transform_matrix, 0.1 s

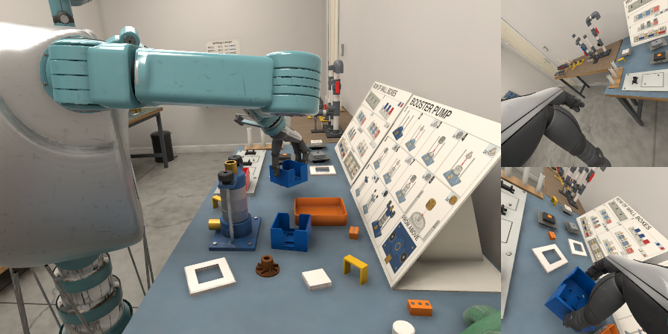R 545 -115 85, 0 1 -100, 100 9 0, 70, tips 16 4 125, 21 88 126, 4 89 125. L 420 470 282, 0 0 -100, -96 -26 0, 96, tips 15 12 123, 21 -106 124, 4 -106 125. Base. Camera 6 -797 382, 49 81 -31, 84 -54 -7
right matrix: -0.085 0.996 0.003 0.545 0.996 0.085 0.005 -0.115 0.005 0.003 -1.000 0.085; gripper: 0.070; thumb: 0.016 0.004 0.125; index: 0.021 0.088 0.126; middle: 0.004 0.089 0.125
left matrix: 0.264 -0.965 0.001 0.420 -0.965 -0.264 0.001 0.470 0.000 -0.001 -1.000 0.282; gripper: 0.096; thumb: 0.015 0.012 0.123; index: 0.021 -0.106 0.124; middle: 0.004 -0.106 0.125
base: 0.000 0.000 0.000

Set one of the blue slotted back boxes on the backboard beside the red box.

right matrix: -0.084 0.996 0.003 0.544 0.996 0.084 -0.003 -0.115 -0.004 0.003 -1.000 0.097; gripper: 0.055; thumb: 0.016 0.025 0.124; index: 0.021 0.075 0.125; middle: 0.004 0.080 0.124
